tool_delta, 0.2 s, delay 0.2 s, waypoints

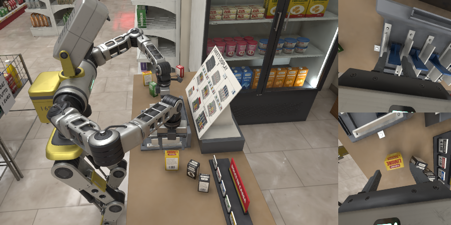R 5 712 702, 0 100 0, 100 0 -2, 78. L -31 762 1071, 0 100 0, 11 0 -99, 40. Base. Camera 844, -1 61 79, 100 1 0

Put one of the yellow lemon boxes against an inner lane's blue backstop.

R500500504 L500500496500500500501 B500500500
